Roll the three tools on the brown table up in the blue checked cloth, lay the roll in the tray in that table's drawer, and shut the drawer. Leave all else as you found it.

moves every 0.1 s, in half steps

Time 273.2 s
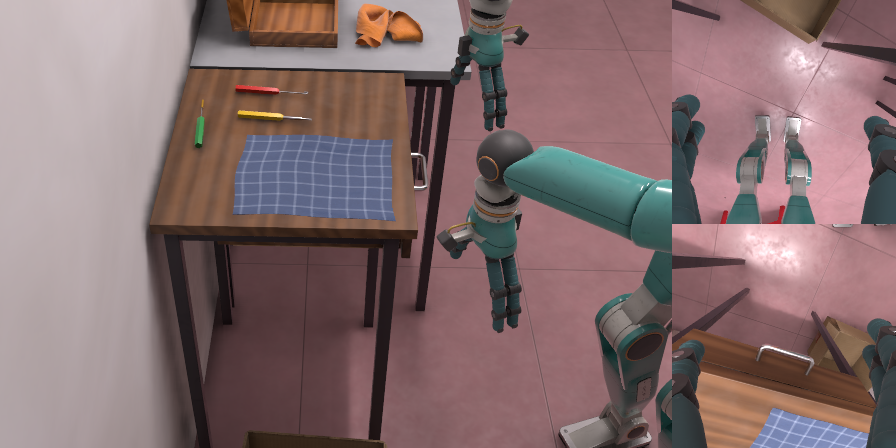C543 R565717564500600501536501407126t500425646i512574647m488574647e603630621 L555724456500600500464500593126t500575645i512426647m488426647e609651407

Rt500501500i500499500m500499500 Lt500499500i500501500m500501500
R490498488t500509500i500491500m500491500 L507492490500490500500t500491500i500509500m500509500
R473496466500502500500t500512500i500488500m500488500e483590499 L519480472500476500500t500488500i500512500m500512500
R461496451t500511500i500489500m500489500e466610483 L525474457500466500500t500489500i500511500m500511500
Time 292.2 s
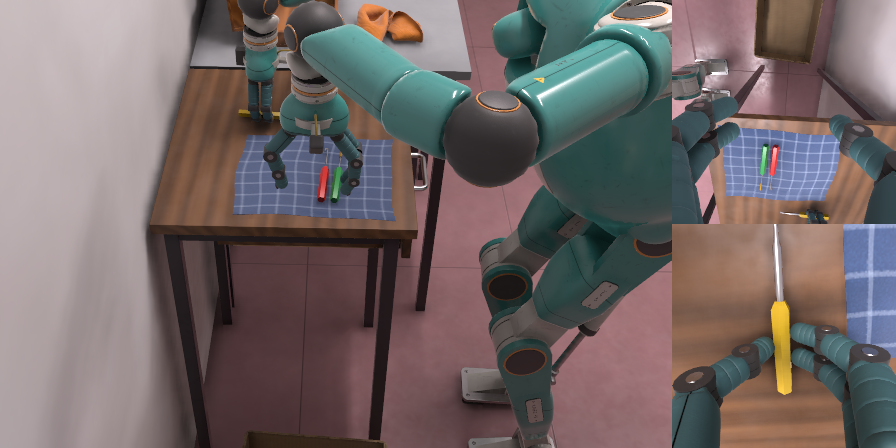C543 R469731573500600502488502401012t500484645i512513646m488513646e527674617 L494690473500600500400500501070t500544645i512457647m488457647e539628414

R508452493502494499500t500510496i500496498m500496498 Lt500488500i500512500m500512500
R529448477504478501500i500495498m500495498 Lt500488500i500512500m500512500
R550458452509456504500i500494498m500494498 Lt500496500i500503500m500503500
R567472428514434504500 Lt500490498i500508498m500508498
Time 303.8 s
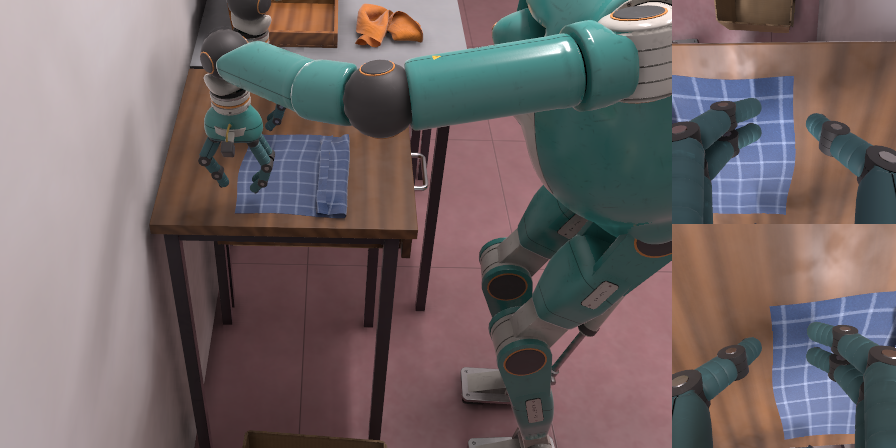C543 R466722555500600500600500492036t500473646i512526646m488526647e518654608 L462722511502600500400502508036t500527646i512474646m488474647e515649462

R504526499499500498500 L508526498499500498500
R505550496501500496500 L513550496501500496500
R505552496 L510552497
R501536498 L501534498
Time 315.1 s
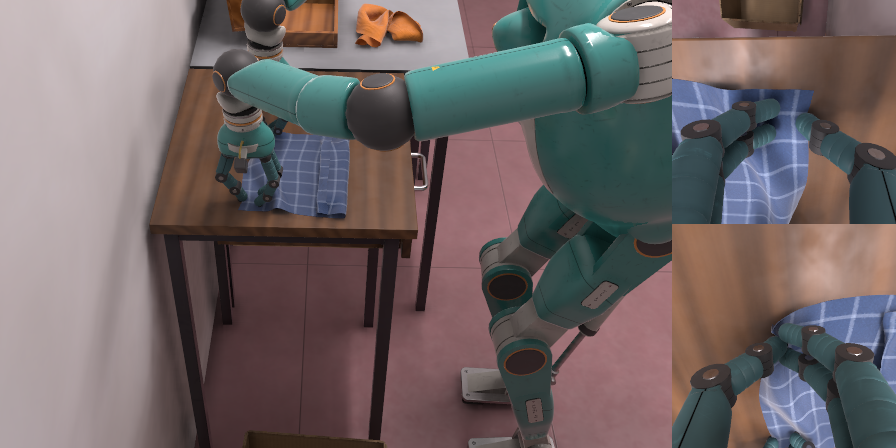C543 R472727554500600500600500492000t500494646i512504647m488502647e519657610 L467730512504600500400504508013t500518646i512489647m488487646e515653461

L512506497t500495500i500505500m500504500
Lt500495500i500505500m500504500
Lt500495500i500505500m500504500
Lt500495500i500505500m500505500
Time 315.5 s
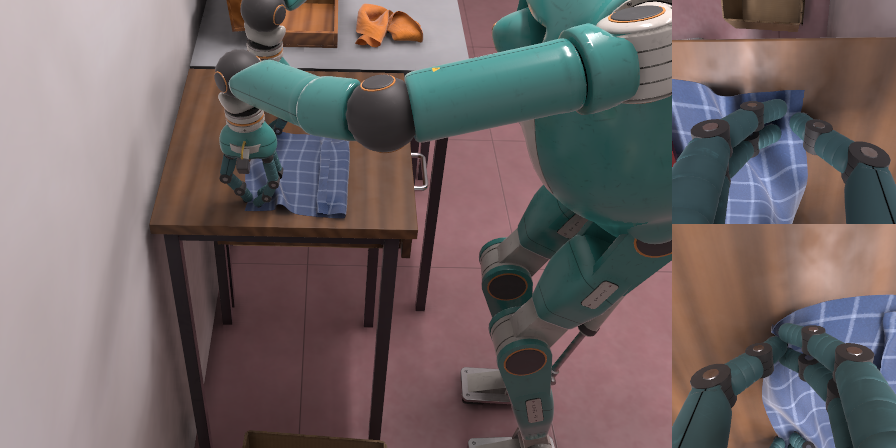C543 R472727554500600500600500492000t500494646i512504647m488502647e519657610 L468730512505600500400505508003t500513646i512495647m488491646e516653460

Lt500495500i500505500m500505500
Lt500495500i500505500m500505500
L504504499t500495500m500505500
L506496500500500500500t500495500m500505500
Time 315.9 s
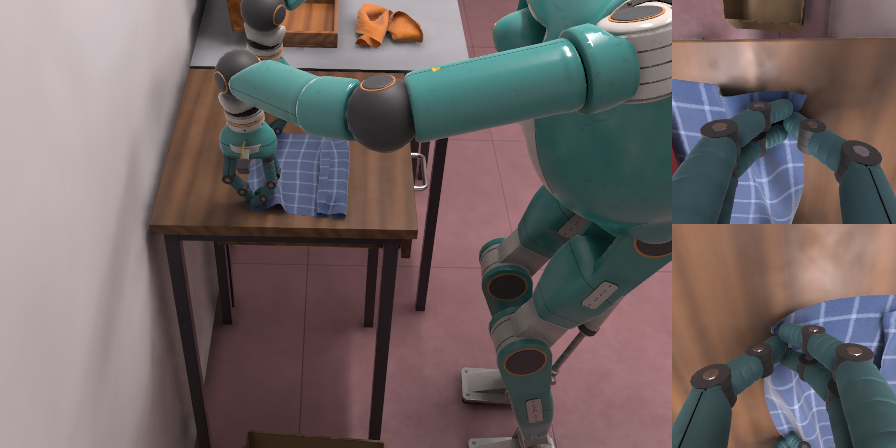C543 R472727554500600500600500492000t500494646i512504647m488502647e519657610 L468730512505600499400505508000t500508646i512499647m488497647e516653460

L506486500501500502500t500495500
L504478499501500504500t500494499
L504476499501500504500t500495498i500504498m500503499
Lt500490495i500508496m500508496
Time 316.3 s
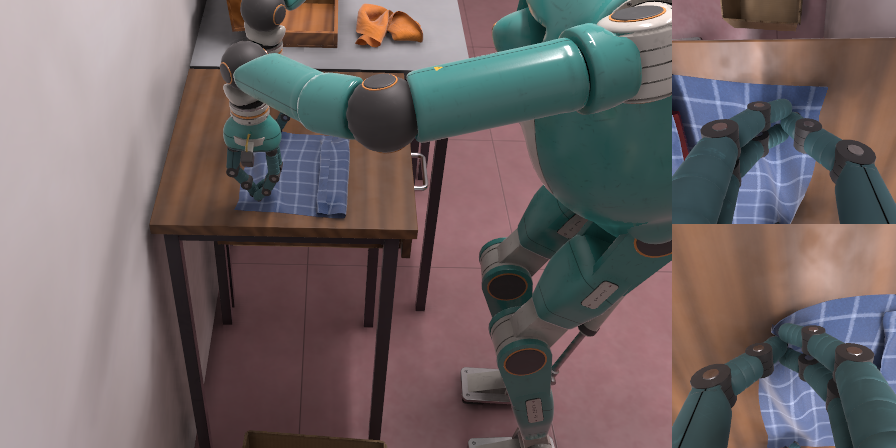C543 R472727554500600500600500492000t500494646i512504647m488502647e519657610 L469726512502600500400502508000t500506646i512498648m488497647e516651457

L500496500t500486492i500511494m500512494
Lt500499499i500498499m500498499
hold
hold
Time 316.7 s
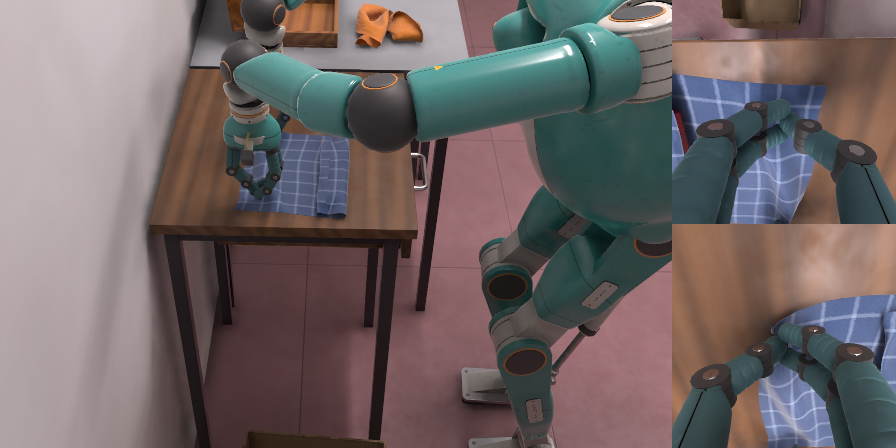C543 R472727554500600500600500492000t500494646i512504647m488502647e519657610 L469726512503600500400503508000t500505646i512496647m488496647e516651457

Lt500496499i500502499m500502499
Lt500498499i500501499m500502499
hold
Lm500501500
hold
Lt500498499i500502499m500502499
Lm500502499
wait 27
Lt500499500i500501500m500501500
L498500501t500508501i500492501m500492501
L496500501t500521501i500478501m500478501
L496502499t500529500i500473500m500473500
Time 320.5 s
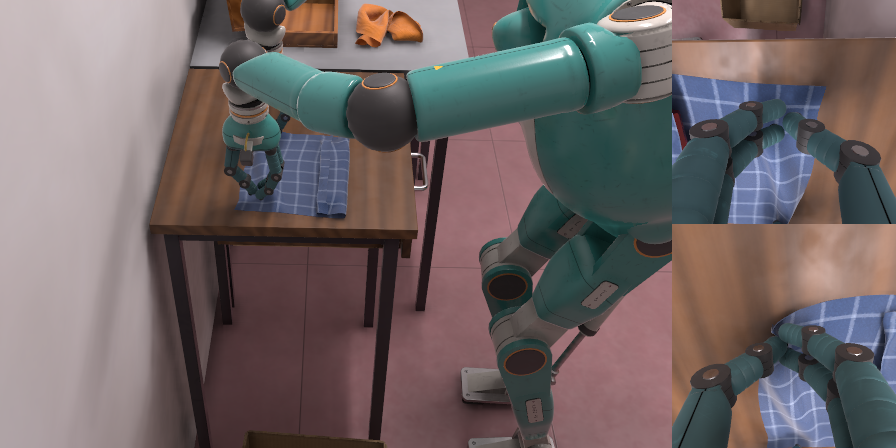C543 R472727554500600500600500492000t500494646i512504647m488502647e519657610 L469726512503600500400503508004t500511646i512490647m488490647e516651457

L496502499t500525500i500476500m500476500
L496502501499500498500t500515499i500484499m500484499
L496500501
L496500501
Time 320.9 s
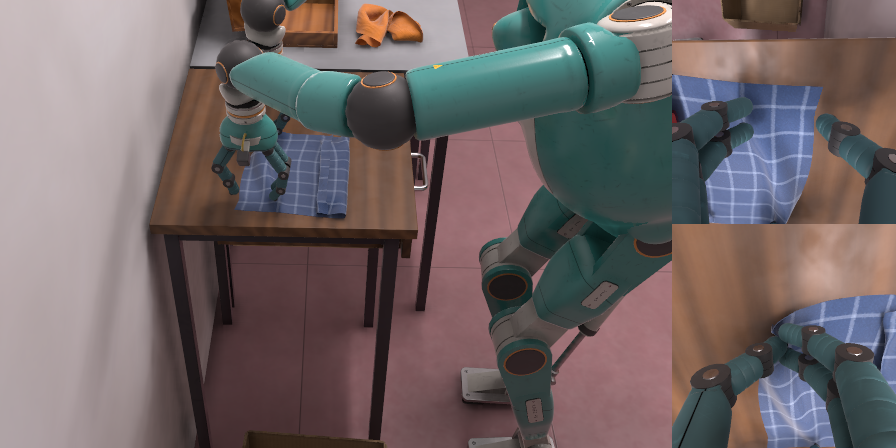C543 R472727554500600500600500492000t500494646i512504647m488502647e519657610 L468726512504600500400504508052t500535646i512466647m488466647e515651459

Li500499500m500499500
L496500499
L496500499499500498500
L496502499
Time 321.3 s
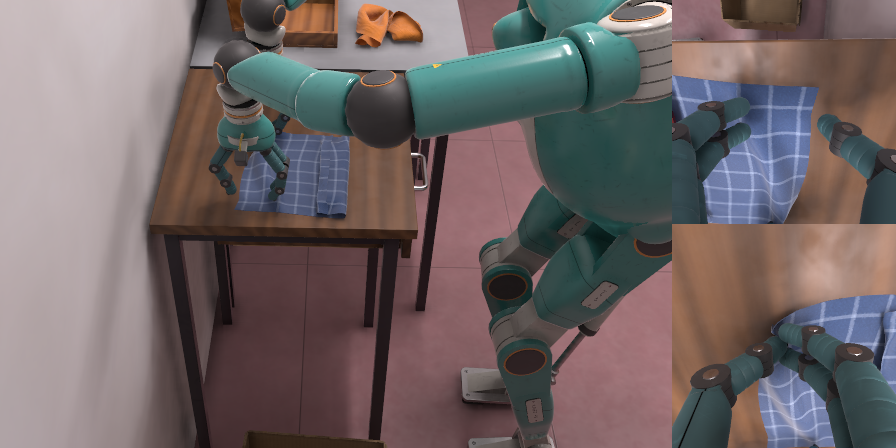C543 R472727554500600500600500492000t500494646i512504647m488502647e519657610 L467726512504600500400504508054t500536645i512465647m488465647e515651460

L496502501
L498502501
L498510501
L500518500
